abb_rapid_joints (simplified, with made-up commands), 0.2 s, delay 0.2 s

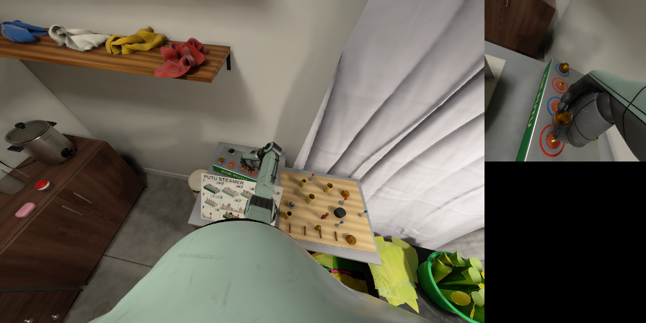R joints 20 31 57 36 -76 -72, 695 -68 910, -1 0 -100, 66 75 -1, 30, tips 20 30 149, 31 78 150, 8 80 150, -13 51 68. Torso joints 793. Base. Camera 104 30 1767, 59 -6 -80, -7 -100 2
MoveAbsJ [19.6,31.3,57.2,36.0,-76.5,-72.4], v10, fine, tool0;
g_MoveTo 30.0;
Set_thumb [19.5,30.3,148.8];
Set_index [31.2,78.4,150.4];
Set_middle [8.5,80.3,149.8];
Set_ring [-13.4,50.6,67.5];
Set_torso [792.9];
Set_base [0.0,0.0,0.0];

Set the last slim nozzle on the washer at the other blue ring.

MoveAbsJ [15.6,36.5,45.8,37.5,-71.9,-78.2], v300, fine, tool0;
g_MoveTo 15.1;
Set_thumb [21.5,50.1,143.8];
Set_index [29.9,67.1,147.3];
Set_middle [8.1,70.8,146.7];
Set_ring [-13.4,50.7,67.4];
